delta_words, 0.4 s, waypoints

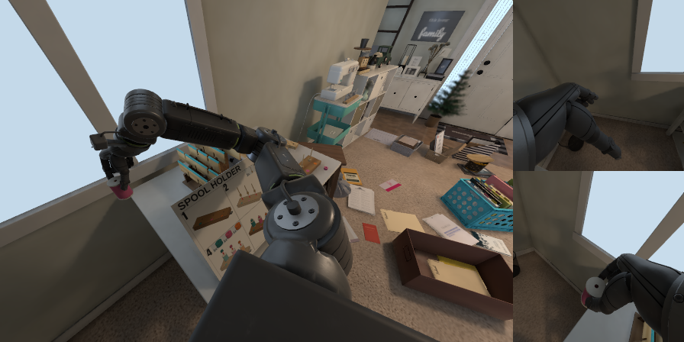R -331 295 292, -17 93 -33, -89 0 45, 18, tips 13 18 104, 12 59 105, 5 38 52, -9 36 47, -18 35 43. L -540 239 -217, 6 87 50, 99 0 -12, 81, tips 13 10 103, 18 -89 104, 3 -90 105, -11 -90 102, -24 -88 86. Base. Head -66 41. Camera 609, 0 66 75, 100 0 0

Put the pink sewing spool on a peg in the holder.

R right 2 up 1 near 2 tipaway 0 close 15t501513497i502488497m500500500r500500500l500500500 L right 1 up 1 near 2 tipaway 0i500500500m500500500 B477375456
